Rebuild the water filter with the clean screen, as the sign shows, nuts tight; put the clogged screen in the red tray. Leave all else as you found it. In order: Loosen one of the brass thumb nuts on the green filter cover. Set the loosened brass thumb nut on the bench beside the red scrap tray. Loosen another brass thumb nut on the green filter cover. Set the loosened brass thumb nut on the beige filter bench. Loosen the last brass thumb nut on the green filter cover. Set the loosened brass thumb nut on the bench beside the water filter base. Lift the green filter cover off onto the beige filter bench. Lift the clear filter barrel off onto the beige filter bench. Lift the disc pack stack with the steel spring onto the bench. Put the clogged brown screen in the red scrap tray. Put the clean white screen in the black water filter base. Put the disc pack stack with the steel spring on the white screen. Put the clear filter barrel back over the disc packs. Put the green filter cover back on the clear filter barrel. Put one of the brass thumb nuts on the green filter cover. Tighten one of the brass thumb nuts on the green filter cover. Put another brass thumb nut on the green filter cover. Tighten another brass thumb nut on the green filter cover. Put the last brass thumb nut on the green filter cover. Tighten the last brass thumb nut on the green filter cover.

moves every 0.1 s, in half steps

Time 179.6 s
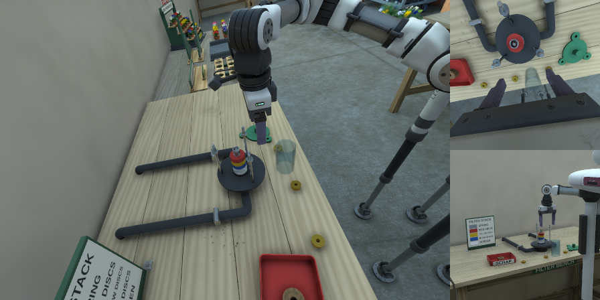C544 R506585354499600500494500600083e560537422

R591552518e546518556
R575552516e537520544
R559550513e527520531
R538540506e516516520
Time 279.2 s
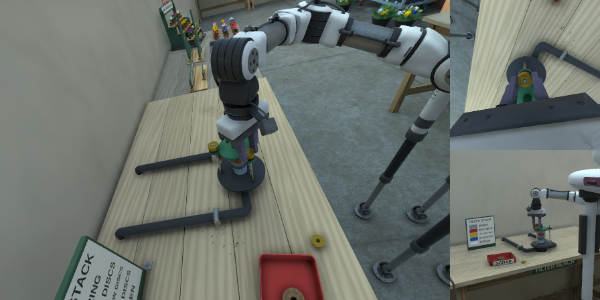C544 R495589338500600500419500441028e548542409

R500502500500602500500e508476499
R500502500500604500500
R500502500500604500500e508478499
R498502500500602500500
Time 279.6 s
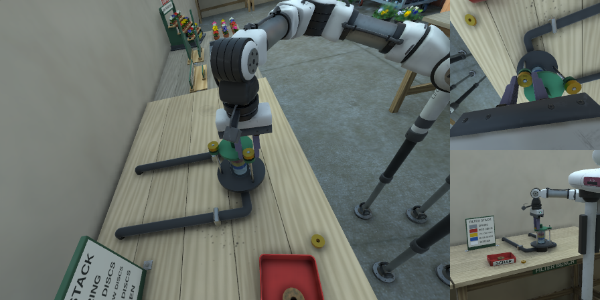C544 R495589338500600500401500514028e550537409

R498502500498602500500e502500502
R498502500498604500500
R498502500500604500500
R498502500500602500500e498506502
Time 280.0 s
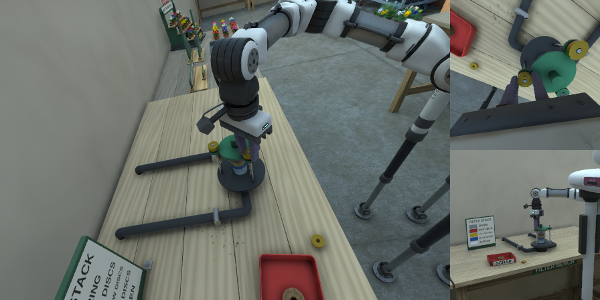C544 R495589338500600500438500579028e551536409

R498502500500602500500
R498502500500604500500
R498502500500604500500e502498500
R498502500500600500500e498508502
